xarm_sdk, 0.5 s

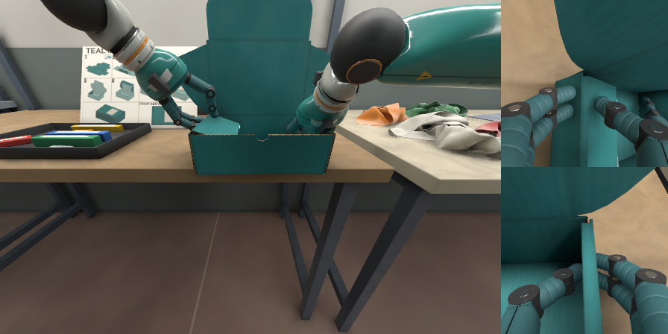R 597 -135 832, 73 -1 -69, 1 -100 2, 4, tips 0 -8 144, 12 14 146, -12 14 147. L 586 103 884, 48 -49 -73, -1 -83 55, 20, tips 0 19 146, 12 -17 147, -12 -19 147. Base. Head 0 28. Camera 189 0 963, 88 0 -47, 0 -100 0
right.set_servo_cartesian([597.1, -134.6, 831.7, 178.4, -46.7, 1.6])
right.set_gripper_position(29)
right.move_thumb(0.0, -7.6, 144.3)
right.move_index(11.5, 14.0, 146.1)
right.move_middle(-11.5, 13.5, 146.5)
left.set_servo_cartesian([586.2, 103.4, 883.8, 142.9, -24.1, 16.2])
left.set_gripper_position(136)
left.move_thumb(0.0, 18.9, 145.7)
left.move_index(11.5, -17.4, 146.5)
left.move_middle(-11.5, -19.4, 147.5)
base.move(0.0, 0.0, 0.0)
head.move(0.0, 28.0)

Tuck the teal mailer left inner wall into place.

right.set_servo_cartesian([596.9, -134.2, 825.0, 178.6, -48.2, 1.9])
right.set_gripper_position(0)
right.move_thumb(0.0, 4.1, 138.4)
right.move_index(11.5, 3.4, 141.4)
right.move_middle(-11.5, 0.8, 141.7)
left.set_servo_cartesian([587.9, 97.8, 878.7, 151.4, -26.9, 13.1])
left.set_gripper_position(119)
left.move_thumb(0.0, 19.9, 145.7)
left.move_index(11.5, -17.6, 146.9)
left.move_middle(-11.5, -12.4, 145.5)
base.move(0.1, 0.0, 0.0)
